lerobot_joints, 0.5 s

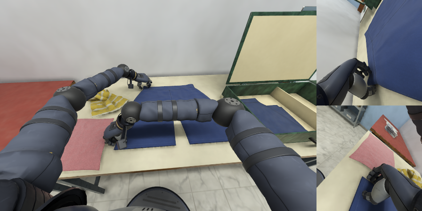R joints 82 -7 -93 95 80 -55 3, 317 232 16, 1 -4 -100, -16 99 -5, 37, tips 15 22 124, 21 74 125, 4 74 125, -12 71 122, -28 73 109. L joints 81 31 -86 47 111 -44 -66, 763 226 17, 35 7 -93, -44 89 -10, 38, tips 14 -20 124, 21 -73 125, 4 -74 125, -12 -71 122, -28 -73 109. Torso joints 568. Base. Head 10 45. Camera 129 14 482, 70 12 -71, 17 -99 0
{"right_j1.pos": 82.2, "right_j2.pos": -6.6, "right_j3.pos": -92.7, "right_j4.pos": 95.1, "right_j5.pos": 80.3, "right_j6.pos": -54.6, "right_j7.pos": 3.1, "right_grip.pos": 39, "right_thumb_x.pos": 15.0, "right_thumb_y.pos": 21.6, "right_thumb_z.pos": 124.1, "right_index_x.pos": 20.8, "right_index_y.pos": 73.9, "right_index_z.pos": 125.3, "right_middle_x.pos": 4.0, "right_middle_y.pos": 73.9, "right_middle_z.pos": 125.0, "right_ring_x.pos": -12.1, "right_ring_y.pos": 71.1, "right_ring_z.pos": 121.7, "right_little_x.pos": -27.5, "right_little_y.pos": 72.9, "right_little_z.pos": 109.1, "left_j1.pos": 81.0, "left_j2.pos": 31.3, "left_j3.pos": -85.7, "left_j4.pos": 47.4, "left_j5.pos": 111.4, "left_j6.pos": -43.8, "left_j7.pos": -66.0, "left_grip.pos": 40, "left_thumb_x.pos": 13.9, "left_thumb_y.pos": -20.5, "left_thumb_z.pos": 124.0, "left_index_x.pos": 20.8, "left_index_y.pos": -72.9, "left_index_z.pos": 125.3, "left_middle_x.pos": 4.3, "left_middle_y.pos": -74.3, "left_middle_z.pos": 124.9, "left_ring_x.pos": -12.1, "left_ring_y.pos": -71.1, "left_ring_z.pos": 121.6, "left_little_x.pos": -27.6, "left_little_y.pos": -73.0, "left_little_z.pos": 109.1, "t1.pos": 568.4, "forward.pos": 0.0, "left.pos": 0.0, "turn_left.pos": 0.0, "pan.pos": 9.9, "tilt.pos": 45.0}

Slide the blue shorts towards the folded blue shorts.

{"right_j1.pos": 82.2, "right_j2.pos": -6.7, "right_j3.pos": -92.8, "right_j4.pos": 94.8, "right_j5.pos": 80.3, "right_j6.pos": -54.7, "right_j7.pos": 3.0, "right_grip.pos": 24, "right_thumb_x.pos": 16.0, "right_thumb_y.pos": 32.5, "right_thumb_z.pos": 123.0, "right_index_x.pos": 21.0, "right_index_y.pos": 66.1, "right_index_z.pos": 124.7, "right_middle_x.pos": 4.0, "right_middle_y.pos": 69.6, "right_middle_z.pos": 125.0, "right_ring_x.pos": -12.1, "right_ring_y.pos": 66.8, "right_ring_z.pos": 121.7, "right_little_x.pos": -27.5, "right_little_y.pos": 69.4, "right_little_z.pos": 109.1, "left_j1.pos": 80.8, "left_j2.pos": 31.1, "left_j3.pos": -85.4, "left_j4.pos": 46.9, "left_j5.pos": 111.7, "left_j6.pos": -44.0, "left_j7.pos": -66.5, "left_grip.pos": 24, "left_thumb_x.pos": 15.6, "left_thumb_y.pos": -32.3, "left_thumb_z.pos": 122.5, "left_index_x.pos": 20.8, "left_index_y.pos": -65.4, "left_index_z.pos": 124.1, "left_middle_x.pos": 4.4, "left_middle_y.pos": -69.5, "left_middle_z.pos": 124.5, "left_ring_x.pos": -12.1, "left_ring_y.pos": -65.1, "left_ring_z.pos": 121.6, "left_little_x.pos": -27.6, "left_little_y.pos": -67.1, "left_little_z.pos": 109.1, "t1.pos": 568.2, "forward.pos": 0.0, "left.pos": 0.0, "turn_left.pos": 0.0, "pan.pos": 9.9, "tilt.pos": 45.1}
